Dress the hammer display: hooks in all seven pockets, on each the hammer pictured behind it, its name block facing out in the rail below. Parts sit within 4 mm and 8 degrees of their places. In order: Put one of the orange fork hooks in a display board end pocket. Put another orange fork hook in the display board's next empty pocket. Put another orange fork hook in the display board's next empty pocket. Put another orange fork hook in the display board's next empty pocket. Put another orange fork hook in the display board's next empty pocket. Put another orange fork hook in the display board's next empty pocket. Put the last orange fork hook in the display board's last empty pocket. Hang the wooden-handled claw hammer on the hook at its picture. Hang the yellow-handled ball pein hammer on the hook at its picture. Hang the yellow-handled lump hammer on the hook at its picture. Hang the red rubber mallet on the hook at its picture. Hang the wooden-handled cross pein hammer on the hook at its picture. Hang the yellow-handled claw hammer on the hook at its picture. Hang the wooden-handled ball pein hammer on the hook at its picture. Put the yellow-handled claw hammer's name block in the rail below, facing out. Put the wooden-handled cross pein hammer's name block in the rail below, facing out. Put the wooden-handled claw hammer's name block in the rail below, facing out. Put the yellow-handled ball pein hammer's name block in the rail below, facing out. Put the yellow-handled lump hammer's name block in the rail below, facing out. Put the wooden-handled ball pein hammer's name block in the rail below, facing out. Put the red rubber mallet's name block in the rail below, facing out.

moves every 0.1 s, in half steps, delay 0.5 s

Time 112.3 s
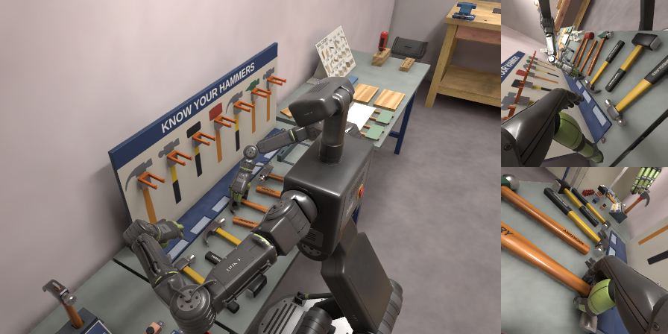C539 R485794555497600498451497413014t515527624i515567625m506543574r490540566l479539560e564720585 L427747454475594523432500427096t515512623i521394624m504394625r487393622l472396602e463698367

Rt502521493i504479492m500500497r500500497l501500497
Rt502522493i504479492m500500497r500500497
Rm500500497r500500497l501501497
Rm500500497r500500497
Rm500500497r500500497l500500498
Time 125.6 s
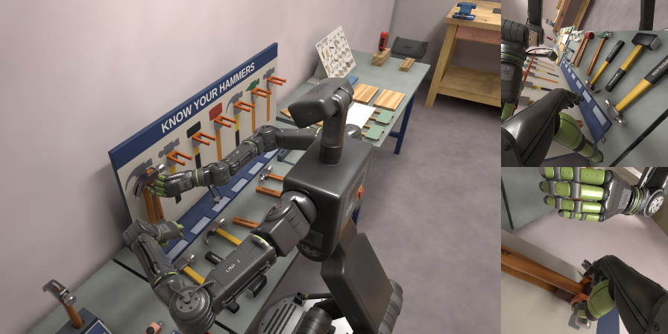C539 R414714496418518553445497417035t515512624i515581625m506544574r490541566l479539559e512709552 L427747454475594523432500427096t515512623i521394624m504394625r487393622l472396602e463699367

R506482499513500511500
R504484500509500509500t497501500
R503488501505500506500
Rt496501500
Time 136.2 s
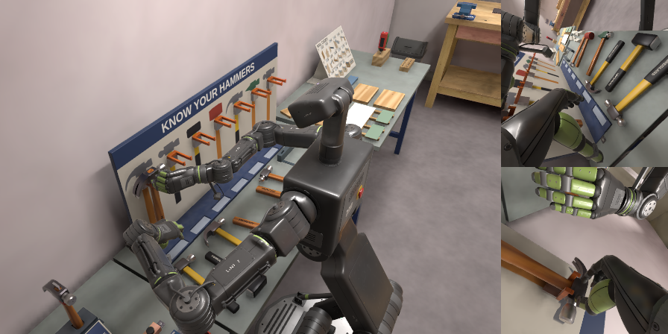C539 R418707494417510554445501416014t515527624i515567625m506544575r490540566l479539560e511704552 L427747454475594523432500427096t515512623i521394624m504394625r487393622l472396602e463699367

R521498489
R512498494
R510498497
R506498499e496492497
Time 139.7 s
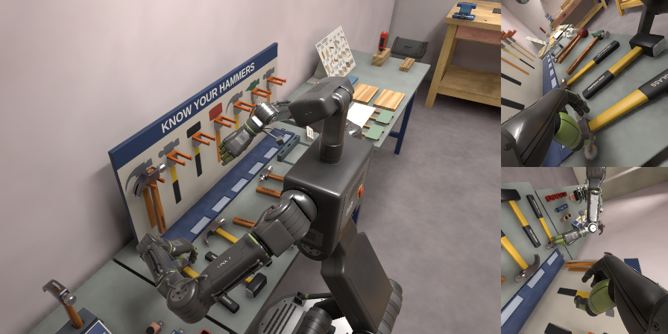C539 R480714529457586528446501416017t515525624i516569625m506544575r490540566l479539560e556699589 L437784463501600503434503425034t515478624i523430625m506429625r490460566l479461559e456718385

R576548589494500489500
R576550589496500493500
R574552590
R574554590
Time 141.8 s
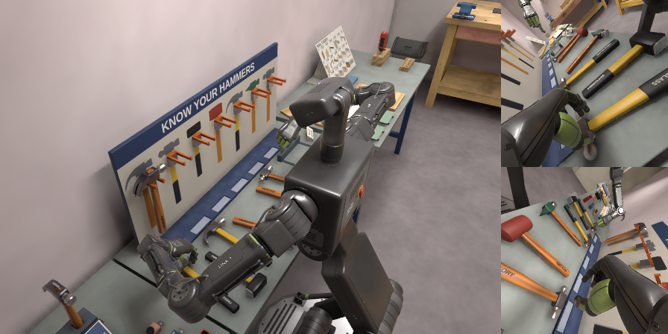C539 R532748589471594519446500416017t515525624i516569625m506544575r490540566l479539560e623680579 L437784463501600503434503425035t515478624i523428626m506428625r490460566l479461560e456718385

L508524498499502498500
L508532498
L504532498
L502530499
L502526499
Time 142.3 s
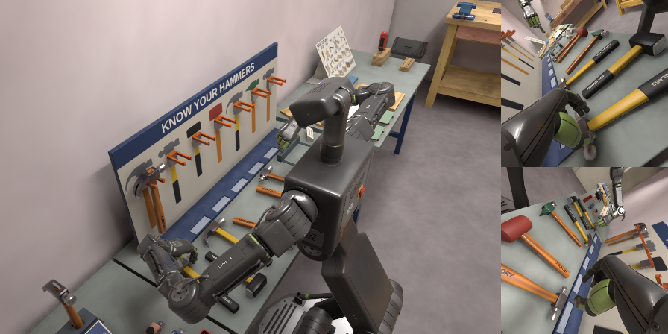C539 R532748589471594519446500416017t515525624i516569625m506544575r490540566l479539560e623680579 L437784463501600503434503425035t515478624i523428626m506428625r490460566l479461560e457719385

L501516497
hold
hold
hold
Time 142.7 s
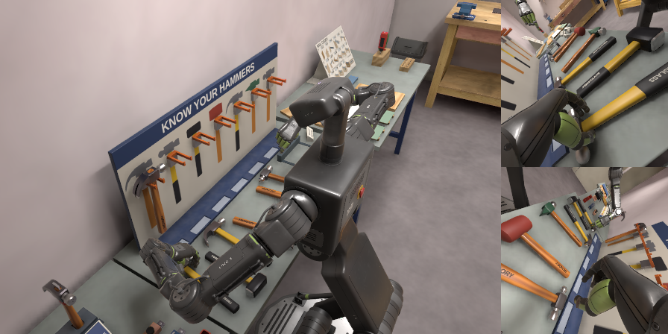C539 R532748589471594519446500416017t515525624i516569625m506544575r490540566l479539560e623680579 L438791463502600503433503425035t515478624i523428626m506428625r490460566l479461560e457722387

Lt500487500i500513500m500512500
hold
Lt500488500i500510500m500512500
L502500499t501492497i499503498m500501498r500500499l500500499
Lt502480492i498508496m500506495r500500497l500500497
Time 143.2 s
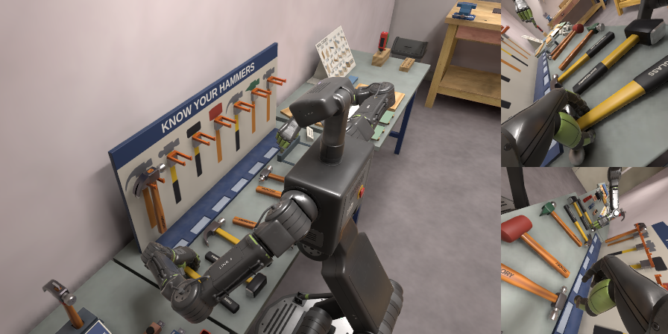C539 R532748589471594519446500416017t515525624i516569625m506544575r490540566l479539560e623680579 L438794463502600503434503425035t515478625i523428626m506428625r490460566l479461560e457723387

Lt503471488i498512495m499510494l501500497
Lt503471488i498514495m499512494r500500497
Lt503471488i498516494m499514494r500500497l501499498
Ll501500498
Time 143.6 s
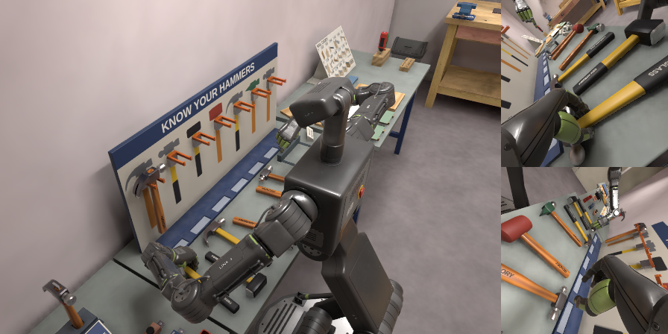C539 R532748589471594519446500416017t515525624i516569625m506544575r490540566l479539560e623680579 L438794463502600503434503425020t515472626i524436626m506437626r490460566l479461560e457723387

Lr500500497l500500498
Lr500500497l500500498
L502484499
L502464499r500499497l500499498
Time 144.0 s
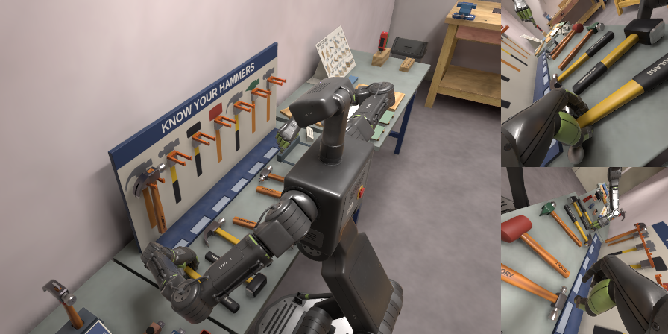C539 R532748589471594519446500416017t515525624i516569625m506544575r490540566l479539560e623680579 L438794463502600502433503425017t515469624i523436625m505436625r490460562l479460556e457723387

L500440500
L499424498
L499420498r500499499l500499499
L501424497
L500422504503500505500
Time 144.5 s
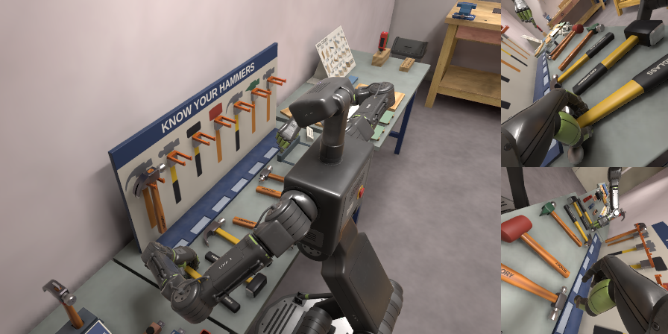C539 R532748589471594519446500416017t515525624i516569625m506544575r490540566l479539560e623680579 L439792463502600503433503426017t515469624i523436625m505436625r490460558l479460553e457722387

L498416514509498513500r499499499
L496412527516498519500e498466483
L496412540522498525500
L499412550524496528500
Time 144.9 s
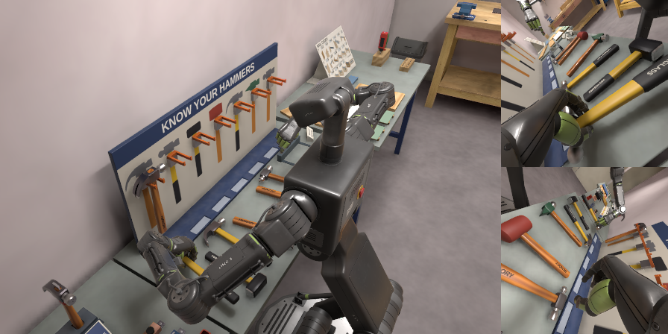C539 R532747589471594519446500416017t515525624i516569625m506544575r490540566l479539560e624680579 L438777463501600503433503425017t515469624i523436625m505436625r490459557l478459552e456716383

L505418554525496530500
L512424553525496530500
L517428550525496530500
L518434547526496532500
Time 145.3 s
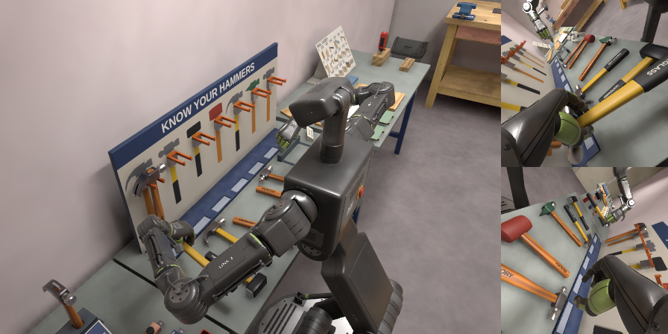C539 R532747589471594519446500416017t515525624i516569625m506544575r490540566l479539560e623680579 L437759469488598513434502425017t515469624i523436625m505436625r490458556l478458551e456709379

L520440544523498531500
L524442542523498531500
L527444543525496530500
L527448540525496530500
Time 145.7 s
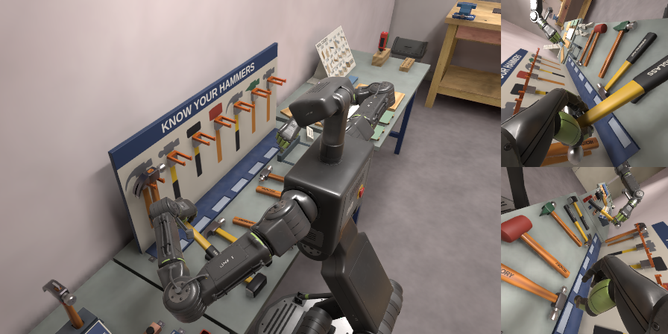C539 R532748589471594519446500416017t515525624i516569625m506544575r490540566l479539560e623680579 L438743481466589529436501423017t515469624i523436625m505436625r490458556l478458551e456707379

L529450539523498531500
L528452537523498531500t501472489r500499500
L528454537524498533500
L529458534524498533500
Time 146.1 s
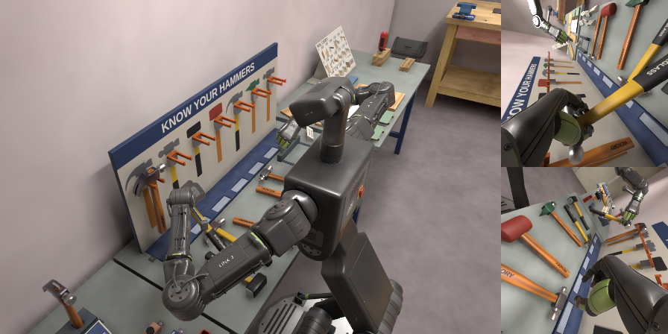C539 R532748589471594519446500416017t515525624i516569625m506544575r490540566l479539560e623680579 L442731492446572542438500421017t516469624i523436625m505437625r490458556l478458551e455707380

L529458534524496533500
L526460534524496533500
L523460535523496531500
L518466534520496530500
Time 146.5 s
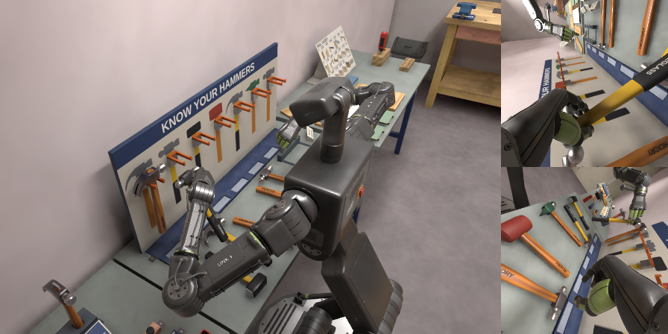C539 R532748589471594519446500416017t515525624i516569625m506544575r490540566l479539560e623680579 L447720501430550552440500420017t516469624i524436625m505437625r490457556l478458551e454713386

L510470533519498528500
L495480530515498524500
L478486527511498517500
L473492521506500508500
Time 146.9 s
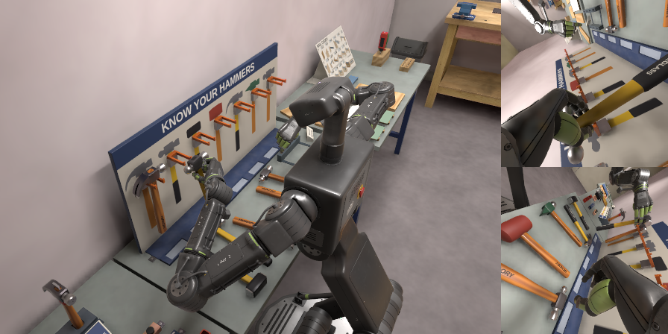C539 R532748589471594519446500416017t515525624i516569625m506544575r490540566l479539560e623680579 L452711509421522556442500418017t516469624i524436625m506437625r490457556l478458551e454724396

L477494512
L487494505
L494496501
hold
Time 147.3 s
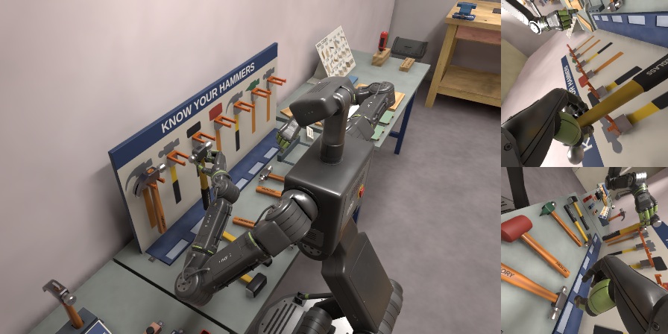C539 R532748589471594519446500416017t515525624i516569625m506544575r490540566l479539560e623680579 L451706517417502556444500417017t516469624i524436625m506437624r490457556l478458551e456731404

L501496497
hold
hold
hold
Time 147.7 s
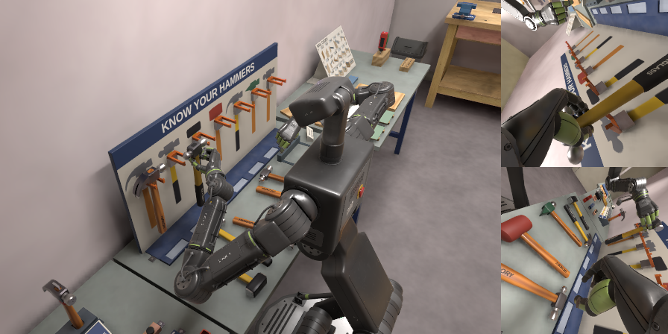C539 R532748589471594519446500416017t515525624i516569625m506544575r490540566l479539560e623680579 L447706519418501557443500418017t516469624i524436625m506437624r490457556l478458551e455730405

hold
L500496496
Lt500472489i498516494
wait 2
L485494506498500496500
L468494517495500496500
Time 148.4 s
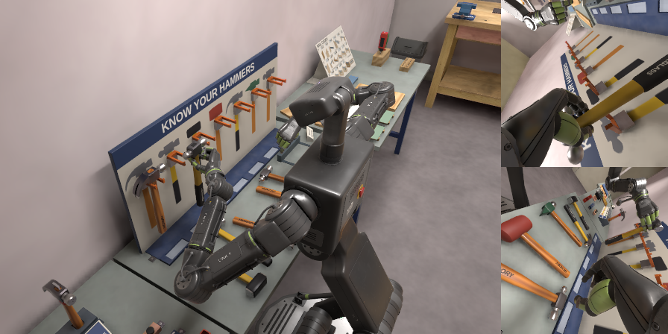C539 R532748589471594519446500416017t515525624i516569625m506544575r490540566l479539560e623680579 L447706520418501557443500418017t516469624i524436625m506437624r490457556l478458551e455730405

L460494523
L460496523499500498500
L460494523
L464494521
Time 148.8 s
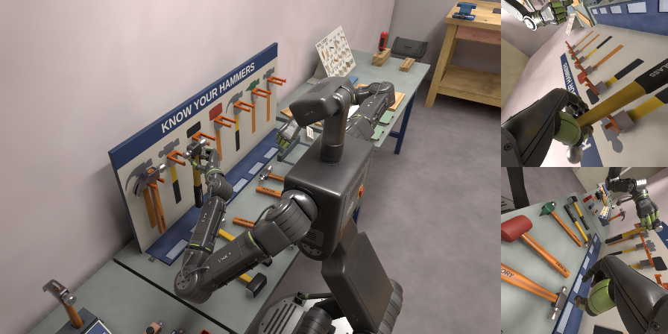C539 R532748589471594519446500416017t515525624i516569625m506544575r490540566l479539560e623680579 L446706520418502557443500418017t515469624i524437625m506437624r490457556l478458551e455729405

L473500514
L483506507
L494506501
hold
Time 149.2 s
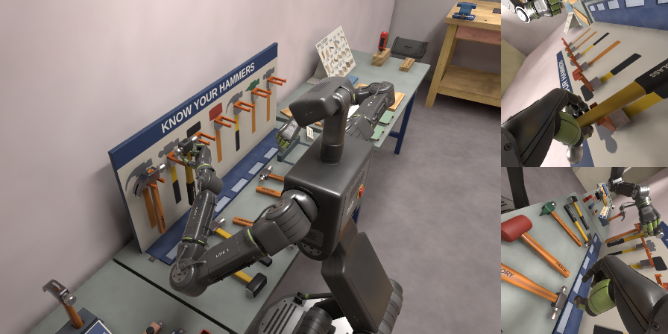C539 R532748589471594519446500416017t515525624i516569625m506544575r490540566l479539560e623680579 L437706526418504556443499418017t515469624i524437625m506437624r490457556l478458551e452726409

hold
hold
L501496497496500502500t500485496i499508498m500507498
L501494497494500505500t501500500i500501500m500501500
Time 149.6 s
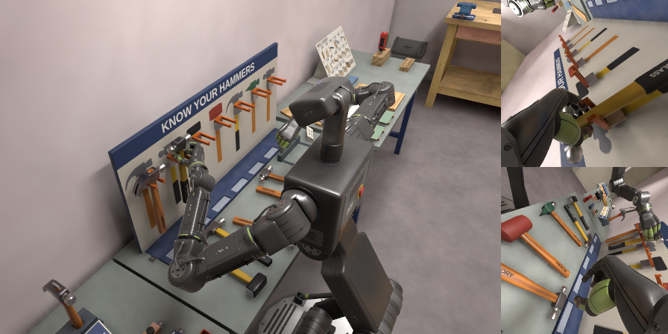C539 R532748589471594519446500416017t515525624i516569625m506544575r490540566l479539560e623680579 L432707529418504557443499418017t515469624i524437625m506437624r490457556l478458551e451725410

L500492496492498506500t500502500i500498500m500498500
L500492496492498506500t499503500i500496500m500496500
L503494496491500505500t498510500i500490500m500489500r500501502l500501501
L503492496492500506500t499516500i500483499m500482500r500502504l500501504
L501494497492498506500t498517499i499486499m500479500r500501503l500501503
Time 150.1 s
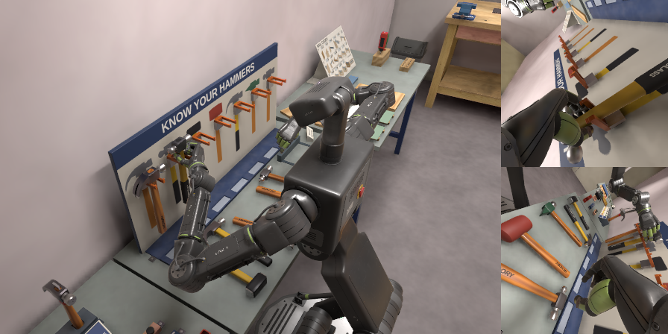C539 R532748589471594519446500416017t515525624i516569625m506544575r490540566l479539560e623680579 L433708529418504557443497418018t515470624i524437625m506436625r490457556l478458551e450724410

L501494497493498504500t500510500i499494500m499482500r500501506l501502503
L504496500496500502500t500502500m499485500l501502503
L505494502498500501500i500502500r500501505l501501503
L505494502498500501500t500498500m498492501
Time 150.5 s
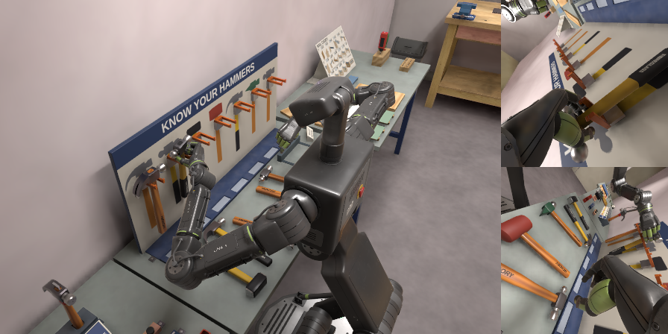C539 R532748589471594519446500416017t515525624i516569625m506544575r490540566l479539560e623680579 L432707529417504556444489418032t515477624i525428626m506430625r490458557l478459552e449721411

R502498499 Li500501500r500500503l501500502
Lm497494501
Lm497496501r500500501l500500501
L507496501500502500500m497497501
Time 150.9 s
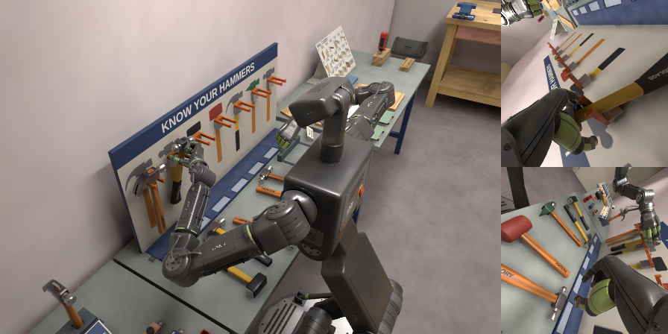C539 R532748589471594519446500416017t515525624i516569625m506544575r490540566l479539560e623680579 L432707528416504554446483418056t515489624i524418625m507416624r490459564l478461557e448719411

Lm497497501r500500499
Lm497497501
hold
Lm498497501
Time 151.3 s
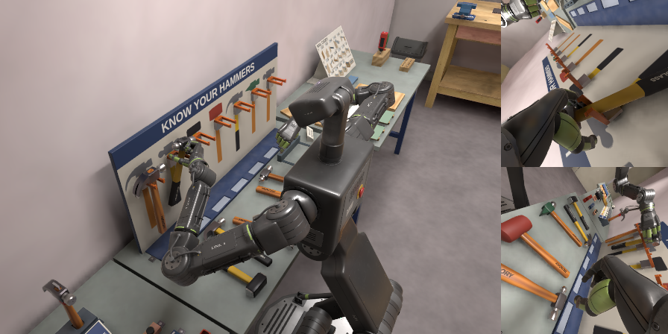C539 R532748589471594519446500416017t515525624i516569625m506544575r490540566l479539560e623680579 L432707528416504554446482418055t515487624i524420625m507414625r490460567l479462559e447718412

hold
hold
hold
Lm499495500
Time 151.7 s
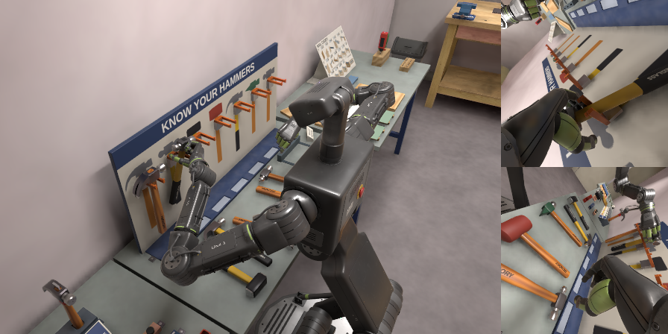C539 R532748589471594519446500416017t515525624i516569625m506544575r490540566l479539560e623680579 L432707528416504554446481418054t515487624i524420625m506417625r490460566l479461559e447718411

L504496503504502498500t500504500i500496500m499490500
L499496503m499489499
L496496502505504497500
L497496504505506497500m498490500
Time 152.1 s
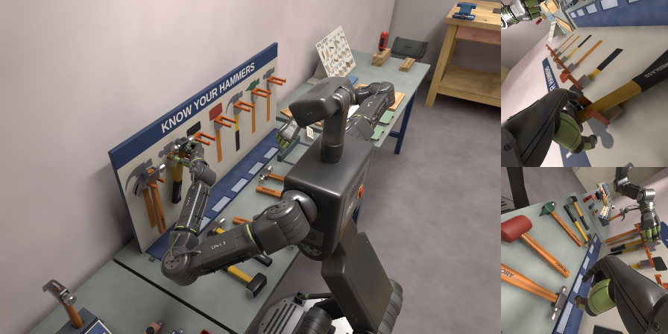C539 R532748589471594519446500416017t515525624i516569625m506544575r490540566l479539560e623680579 L432707528416504554446481418053t515487624i524420625m506419626r490460566l479461559e447718411

L499496503505506497500
L499496503505506497500
L497496504505506497500
L495496503
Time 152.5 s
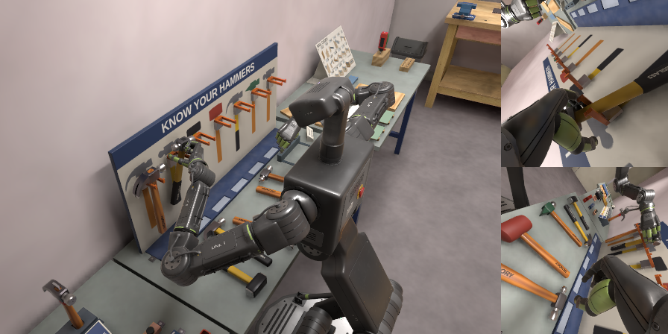C539 R532748589471594519446500416017t515525624i516569625m506544575r490540566l479539560e623680579 L431707528417504556445482419060t515491624i524416625m507414625r490460566l479461559e447718411

L495498503504504498500
L496504502
L498510501m497493501
L498514501
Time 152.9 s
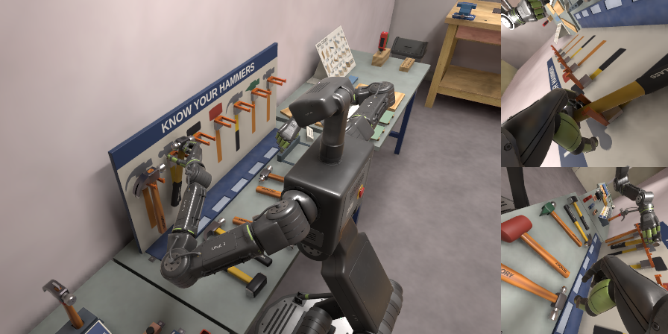C539 R532748589471594519446500416017t515525624i516569625m506544575r490540566l479539560e623680579 L430707529420504559441485421061t515491624i524415625m507414625r490460566l479461559e447717409

L498518501
L498520501m499496500
L499518498
L502516499i500502501m500497500
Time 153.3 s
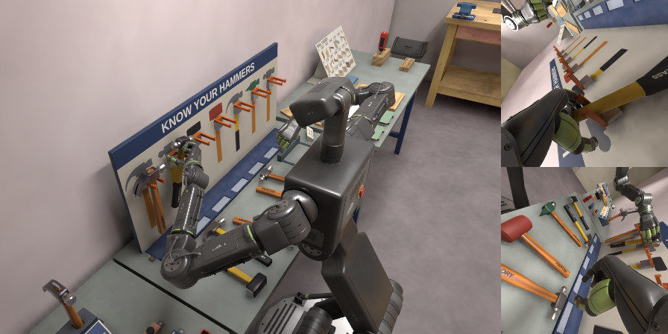C539 R532748589471594519446500416017t515525624i516569625m506544575r490540566l479539560e623680579 L430708529421503561439486422062t515491624i524414625m506412625r490460566l479461559e448717408

L502512499499500498500
L503508496496500493500i500501500m500503499
L504508495493498486500t499497500m500500499
L506506495489500483500t500492500i500502499m500503499r500500498l500499499
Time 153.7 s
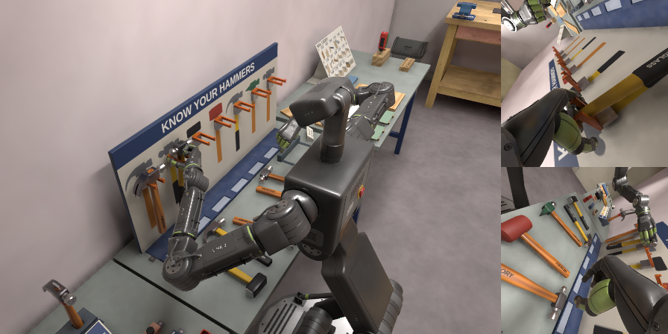C539 R532748589471594519446500416017t515525624i516569625m506544575r490540566l479539560e623680579 L430712529421504561439487422064t517492624i523415625m505411626r490460566l479461559e449720408

L518508491490496485500t500499500i500499500m501503500r500500501l500499500
L530506484494488492500t500502500r500500501
L541502479497486499500r500500501
L543498473m500501500
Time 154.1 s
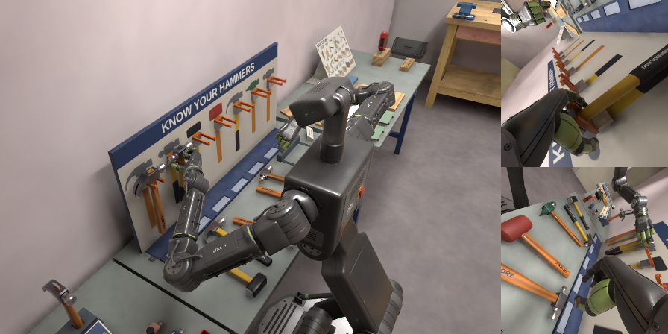C539 R532748589471594519446500416017t515525624i516569625m506544575r490540566l479539560e623680579 L430714529421509560439488422062t515492624i523416626m506412625r490460566l479461559e448719408

L540494473502498504500
L537488472503500505500
L529488478
L514494488
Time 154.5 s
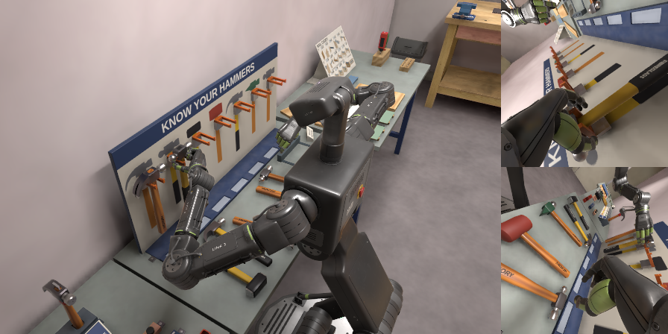C539 R532748589471594519446500416017t515525624i516569625m506544575r490540566l479539560e623680579 L436716527418517555443487419060t515490624i523416626m507415625r490460566l478461559e449721409

L504496495
hold
hold
L501498497
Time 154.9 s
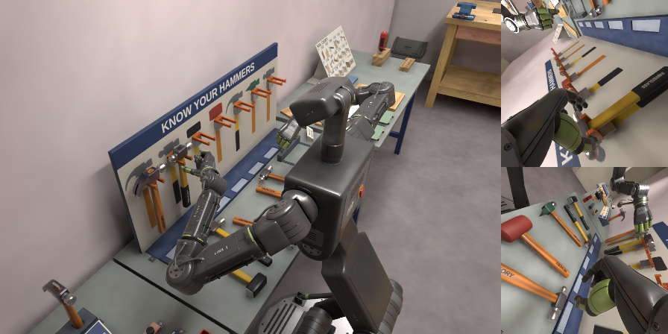C539 R532748589471594519446500416017t515525624i516569625m506544575r490540566l479539560e623680579 L444714521417515554444487418060t515491624i523416626m507415625r490460566l478460559e450723407

hold
L494500501t500497500i500501500m500501500
L482502509498500496500t500493500i500502500m500503500r500500498l501500499
L474500516t500498500i500501500m500501500r500500499l501500500
L473500517498500496500t500494500i500503500m500503500r500500498l501500499
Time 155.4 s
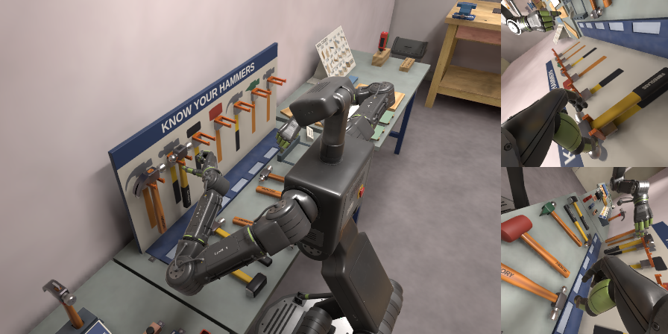C539 R532748589471594519446500416017t515525624i516569625m506544575r490540566l479539560e623680579 L444714521417515554444487418060t515491624i523416626m507415625r490460566l478460559e450723407

L472500515t500499500i500501500m500501500r500500501l500500501
L472498515t500495500i500503500m500503500r500500499l500500499
L474496516t500502500i500501500m500501500r500500501l500500501
L478496514503500501500t500503500
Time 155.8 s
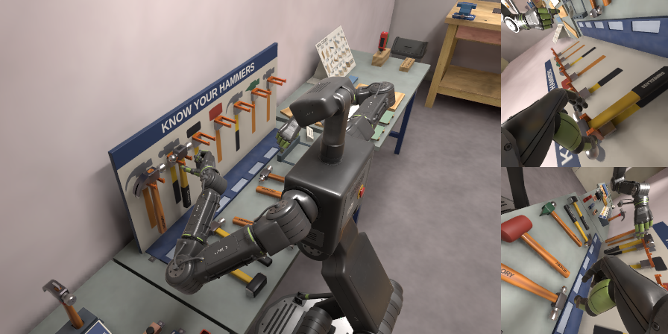C539 R532748589471594519446500416017t515525624i516569625m506544575r490540566l479539560e623680579 L441715523417517554444487418054t515487624i523417626m506417625r490460565l479460559e450722408

L482494509505500504500
L491490500507500510500
L498488496508500512500
L500484496509500513500
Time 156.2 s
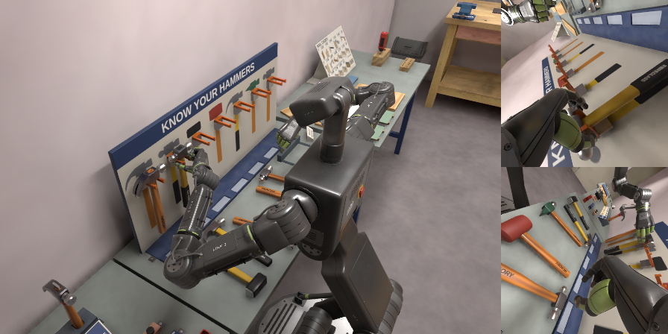C539 R532748589471594519446500416017t515525624i516569625m506544575r490540566l479539560e623680579 L434715528417518554444487418049t515484624i523419626m506419625r490460565l479461558e448720411

L503484496506500512500t498501500
L503484496506500511500t496501500
Lm499500500
L501492497504500503500t495502500
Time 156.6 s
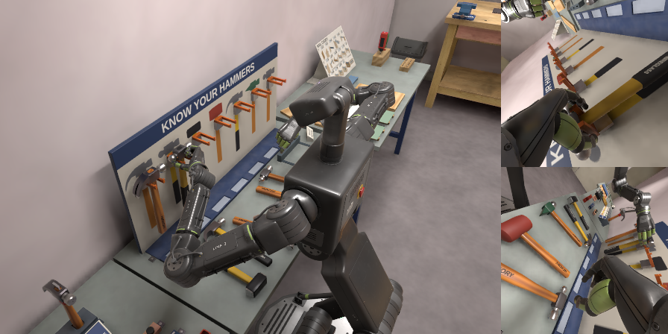C539 R532748589471594519446500416017t515525624i516569625m506544575r490540566l479539560e623680579 L432714529417511554445487418052t517486624i523419626m507419625r490460566l479461559e449722411

Lt495502500
Lt495502500m498501500
Lt495502500
hold
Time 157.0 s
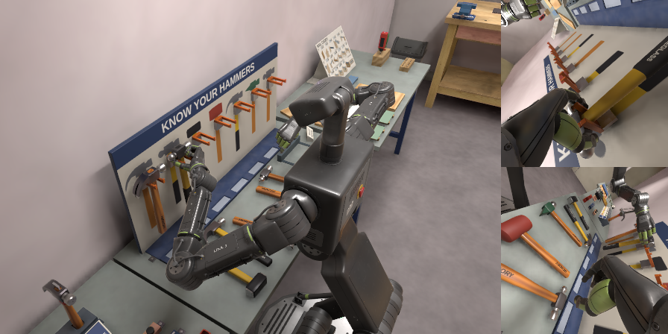C539 R532748589471594519446500416017t515525624i516569625m506544575r490540566l479539560e623680579 L432712529416503554446487417051t518486624i523419626m507419625r490460566l479461559e450724411

Lt495501500
hold
hold
hold
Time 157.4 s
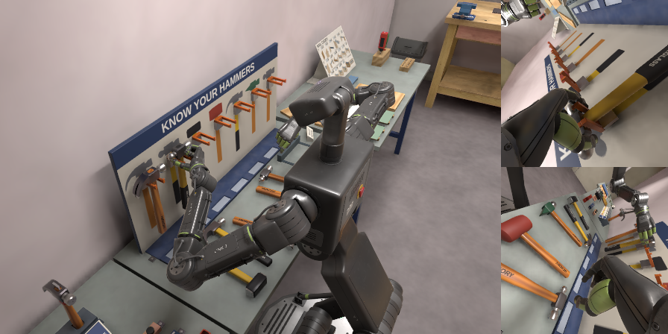C539 R532748589471594519446500416017t515525624i516569625m506544575r490540566l479539560e623680579 L432711529416502554446487417053t516487625i523419626m506419625r490460566l479461559e450724411

hold
Lt496500499
hold
hold
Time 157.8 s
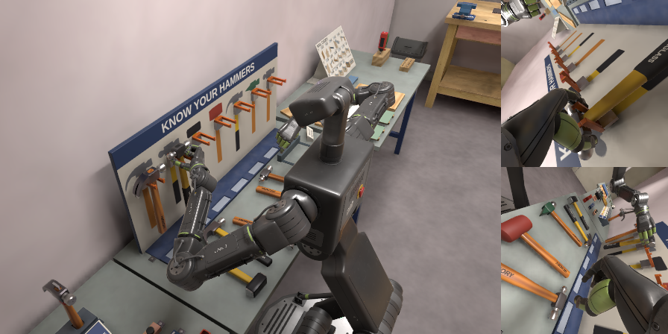C539 R532748589471594519446500416017t515525624i516569625m506544575r490540566l479539560e623680579 L432711529416502554446487417053t515488625i523419626m506419625r490460566l479461559e450724411

Lm500501501
Lt497501500
hold
hold
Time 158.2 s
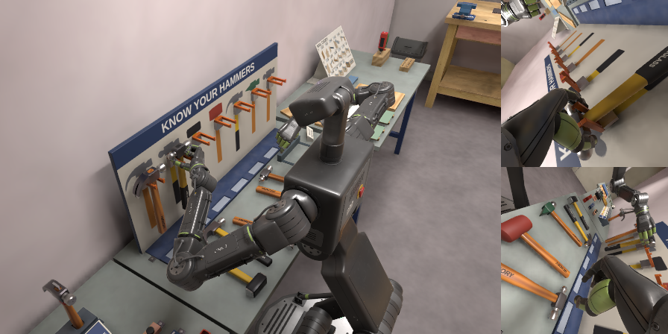C539 R532748589471594519446500416017t515525624i516569625m506544575r490540566l479539560e623680579 L432711529416502554446487417053t515487624i523419626m506419625r490460566l479461559e450724411

Lm499500499
hold
Lt497500500
hold
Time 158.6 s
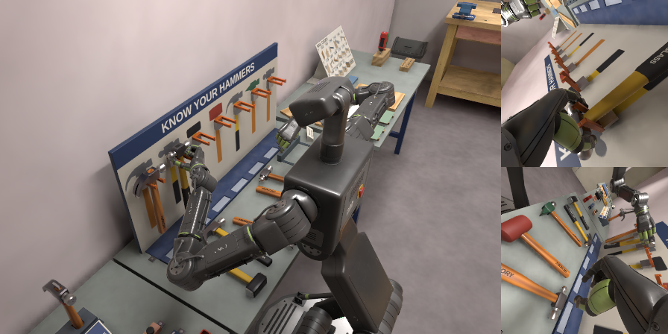C539 R532748589471594519446500416017t515525624i516569625m506544575r490540566l479539560e623680579 L432711529416502554446487417053t514487624i523419626m507419626r490460566l479461559e450724411

hold
hold
Lt497501499m499501500
hold
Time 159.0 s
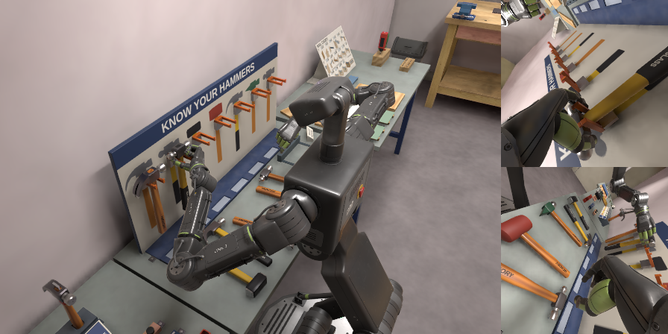C539 R532748589471594519446500416017t515525624i516569625m506544575r490540566l479539560e623680579 L432711529416502554446487417052t515487624i523419626m507419625r490460566l479461559e450724411

Lt497502499
hold
hold
hold
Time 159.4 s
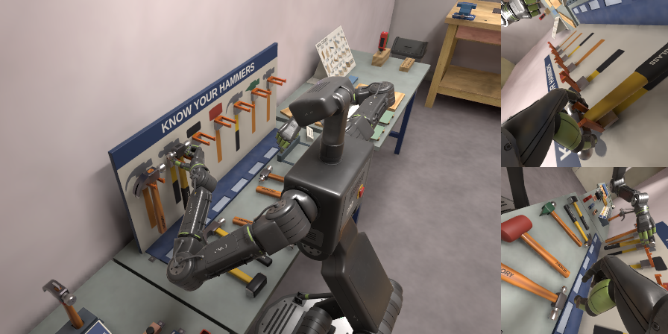C539 R532748589471594519446500416017t515525624i516569625m506544575r490540566l479539560e623680579 L432711529416502554446487417052t515486624i523419626m507419625r490460566l479461559e450724411

hold
hold
Lt496501501
hold
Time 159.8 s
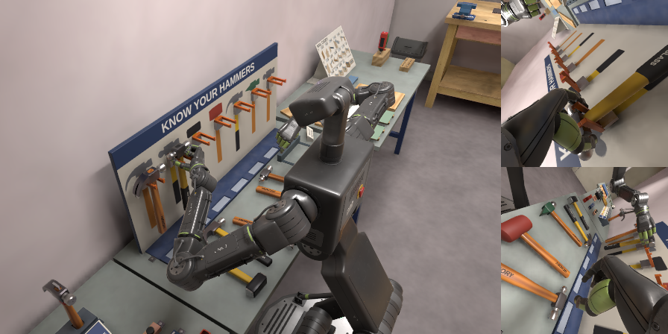C539 R532748589471594519446500416017t515525624i516569625m506544575r490540566l479539560e623680579 L432711529416502554446487417052t515487624i523419626m507419625r490460566l479461559e450724411

hold
Lt496501500m499501500
hold
hold
